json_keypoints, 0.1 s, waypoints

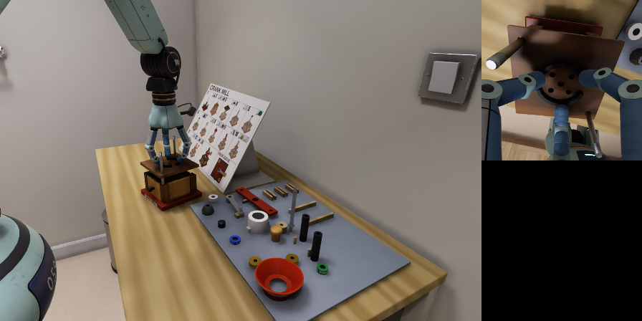R 382 253 123, 0 -1 -100, -14 -99 1, 45, tips 0 -29 145, 27 15 146, -27 16 146. Base. Camera 210 -494 428, 43 81 -39, 89 -46 3
{"arm": {"points": [381.4, 254.5, 243.3, 386.3, 285.3, 123.0, 377.5, 221.2, 123.6], "thumb": [0.0, -29.1, 145.2], "index": [26.6, 14.8, 145.8], "middle": [-27.3, 15.5, 145.7]}, "base": [0.0, 0.0, 0.000]}

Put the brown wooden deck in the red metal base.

{"arm": {"points": [380.5, 254.4, 222.9, 385.4, 278.3, 102.7, 378.5, 228.5, 103.1], "thumb": [0.0, -3.4, 132.4], "index": [-7.3, -4.5, 124.7], "middle": [6.6, -3.8, 124.7]}, "base": [-0.1, 0.1, 0.000]}
